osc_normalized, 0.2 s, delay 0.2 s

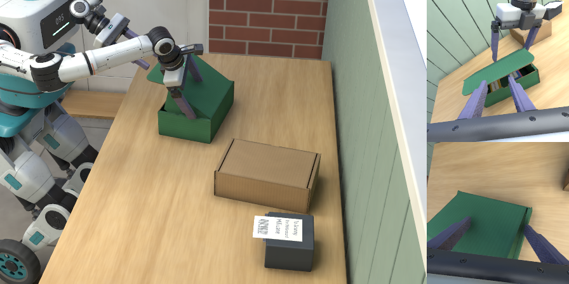R 618 -72 904, 21 44 -87, 15 -90 -42, 126. L 448 -1 966, 88 1 -48, -15 -94 -30, 50. Base. Camera 1168 -1620 1869, -25 79 -57, 95 31 1

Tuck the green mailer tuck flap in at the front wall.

[0.000, 0.000, 0.000, 0.000, 0.000, 0.000, -1.00, 0.020, 0.001, -0.175, 0.006, -0.172, -0.002, 0.22, 0.000, 0.000, 0.000]
